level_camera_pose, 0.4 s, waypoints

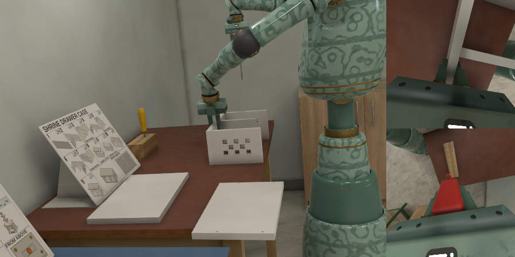R 207 104 2200, 1 100 0, -98 1 21, 42. L 47 388 1801, 5 97 25, 98 0 -22, 17. Base. Camera 1297, -2 21 98, 99 11 0
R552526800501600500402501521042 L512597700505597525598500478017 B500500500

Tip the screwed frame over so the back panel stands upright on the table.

R552526800501600500402500521032 L512597700505597524598501478050
